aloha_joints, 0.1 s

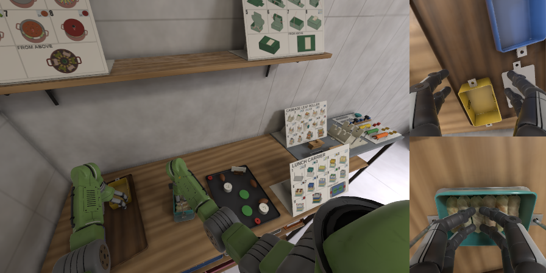R joints -18 17 26 50 142 115 -12, 559 -47 892, 0 0 -100, -99 14 0, 5, tips 18 -11 146, 18 10 146, -18 10 146, -18 -11 147. L joints 10 18 36 46 137 124 28, 591 287 951, 0 0 -100, 16 99 0, 106, tips 18 62 147, 18 -61 147, -18 -61 147, -18 61 147. Torso joints 832. Base. Camera 115 -27 1688, 72 -25 -65, -32 -95 0
[0.173, 0.315, 0.629, 0.794, 2.390, 2.160, 0.490, 0.84, 0.018, 0.062, 0.147, 0.018, -0.061, 0.147, -0.018, -0.061, 0.147, -0.018, 0.061, 0.147, -0.306, 0.303, 0.456, 0.878, 2.477, 2.001, -0.218, 0.04, 0.018, -0.011, 0.146, 0.018, 0.010, 0.146, -0.018, 0.010, 0.146, -0.018, -0.011, 0.147, 0.832, 0.000, 0.000, 0.000]

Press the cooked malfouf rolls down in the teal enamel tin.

[0.173, 0.317, 0.628, 0.793, 2.390, 2.159, 0.490, 0.84, 0.018, 0.062, 0.147, 0.018, -0.061, 0.147, -0.018, -0.061, 0.147, -0.018, 0.061, 0.147, -0.306, 0.304, 0.456, 0.877, 2.477, 2.002, -0.219, 0.00, 0.018, -0.006, 0.144, 0.018, 0.002, 0.144, -0.018, 0.002, 0.144, -0.018, -0.004, 0.143, 0.831, 0.000, 0.000, 0.000]
